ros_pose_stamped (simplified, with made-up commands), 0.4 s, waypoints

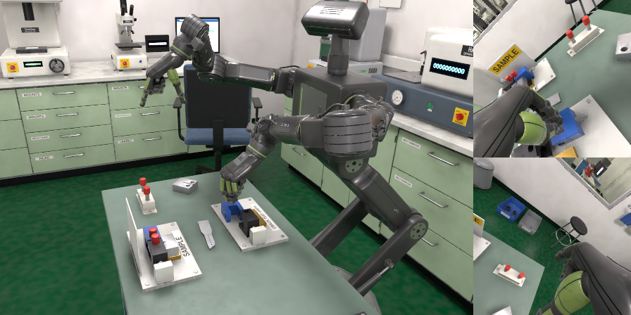R 561 -53 308, 0 0 -100, 100 0 0, 72, tips 15 -12 123, 15 105 124, 6 43 75, -10 40 66, -21 39 60. L 409 143 72, 0 0 -100, -100 -5 0, 0, tips 15 -44 124, 24 -51 126, 6 -53 125, -10 -41 61, -21 -40 54. Base. Camera 729 1055 611, -31 -86 -40, -94 33 2
right_pose: {position: {x: 0.5607, y: -0.0534, z: 0.3083}, orientation: {x: -0.707, y: -0.707, z: 0.002, w: 0.001}}
right_gripper: {position: 0.0716}
right_thumb: {thumb_x: 0.0151, thumb_y: -0.0123, thumb_z: 0.1230}
right_index: {index_x: 0.0151, index_y: 0.1054, index_z: 0.1237}
right_middle: {middle_x: 0.0061, middle_y: 0.0433, middle_z: 0.0746}
right_ring: {ring_x: -0.0098, ring_y: 0.0400, ring_z: 0.0661}
right_little: {little_x: -0.0214, little_y: 0.0392, little_z: 0.0597}
left_pose: {position: {x: 0.4086, y: 0.1433, z: 0.0717}, orientation: {x: -0.725, y: 0.689, z: 0.002, w: 0.000}}
left_gripper: {position: 0.0000}
left_thumb: {thumb_x: 0.0147, thumb_y: -0.0436, thumb_z: 0.1236}
left_index: {index_x: 0.0243, index_y: -0.0508, index_z: 0.1256}
left_middle: {middle_x: 0.0060, middle_y: -0.0528, middle_z: 0.1252}
left_ring: {ring_x: -0.0101, ring_y: -0.0409, ring_z: 0.0606}
left_little: {little_x: -0.0214, little_y: -0.0404, little_z: 0.0544}
base: {forward: 0.0000, left: 0.0000, turn_left: 0.000}

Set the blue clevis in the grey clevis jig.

right_pose: {position: {x: 0.5605, y: -0.0533, z: 0.3084}, orientation: {x: -0.707, y: -0.707, z: 0.001, w: 0.001}}
right_gripper: {position: 0.0717}
right_thumb: {thumb_x: 0.0149, thumb_y: -0.0120, thumb_z: 0.1231}
right_index: {index_x: 0.0154, index_y: 0.1056, index_z: 0.1242}
right_middle: {middle_x: 0.0063, middle_y: 0.0439, middle_z: 0.0749}
right_ring: {ring_x: -0.0103, ring_y: 0.0399, ring_z: 0.0656}
right_little: {little_x: -0.0211, little_y: 0.0388, little_z: 0.0600}
left_pose: {position: {x: 0.4118, y: 0.1440, z: 0.0748}, orientation: {x: -0.659, y: 0.750, z: -0.022, w: -0.048}}
left_gripper: {position: 0.0761}
left_thumb: {thumb_x: 0.0147, thumb_y: 0.0005, thumb_z: 0.1244}
left_index: {index_x: 0.0260, index_y: -0.0916, index_z: 0.1263}
left_middle: {middle_x: 0.0065, middle_y: -0.0929, middle_z: 0.1259}
left_ring: {ring_x: -0.0101, ring_y: -0.0399, ring_z: 0.0656}
left_little: {little_x: -0.0214, little_y: -0.0393, little_z: 0.0590}
base: {forward: 0.0000, left: -0.0008, turn_left: 0.000}
